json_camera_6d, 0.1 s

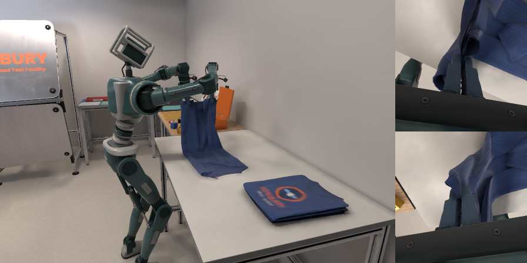R 90 -199 1620, -1 95 31, 24 31 -92, 4. L -61 -182 1563, 12 93 36, 52 25 -82, 4. Base. Camera 581, -1 -96 -28
{"right": {"position": [0.090, -0.199, 1.620], "rotation": [0.972, -0.064, 0.227, 0.236, 0.307, -0.922], "gripper": 0.004}, "left": {"position": [-0.061, -0.182, 1.563], "rotation": [0.843, -0.289, 0.453, 0.523, 0.246, -0.816], "gripper": 0.004}, "base": [0.000, 0.000, 0.000]}

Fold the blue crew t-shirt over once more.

{"right": {"position": [0.090, -0.199, 1.620], "rotation": [0.972, -0.064, 0.227, 0.235, 0.306, -0.922], "gripper": 0.000}, "left": {"position": [-0.061, -0.181, 1.562], "rotation": [0.843, -0.290, 0.454, 0.524, 0.244, -0.816], "gripper": 0.000}, "base": [0.000, 0.000, 0.000]}
